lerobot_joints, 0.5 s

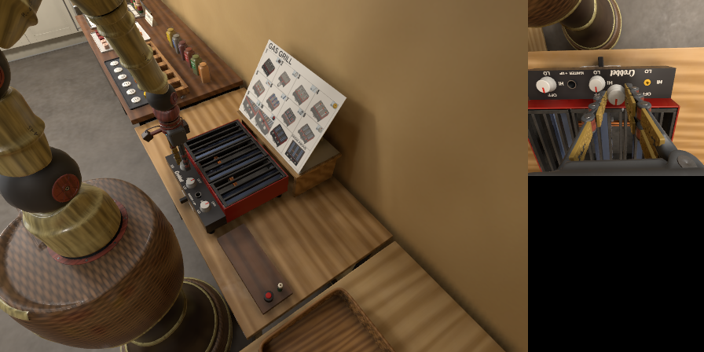R joints -23 4 50 110 -4 15 39, 379 143 161, 0 -2 -100, 21 98 -2, 33. Torso joints 395. Base. Camera 79 -542 946, 45 43 -78, 69 -72 0
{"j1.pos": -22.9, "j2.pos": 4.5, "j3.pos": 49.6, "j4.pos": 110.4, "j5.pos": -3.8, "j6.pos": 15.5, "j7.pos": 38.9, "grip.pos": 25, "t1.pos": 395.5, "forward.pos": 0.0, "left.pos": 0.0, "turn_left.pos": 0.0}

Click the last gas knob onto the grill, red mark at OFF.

{"j1.pos": -31.0, "j2.pos": 11.0, "j3.pos": 49.2, "j4.pos": 103.4, "j5.pos": 0.5, "j6.pos": 15.8, "j7.pos": 36.8, "grip.pos": 18, "t1.pos": 395.5, "forward.pos": 0.0, "left.pos": 0.1, "turn_left.pos": 0.0}
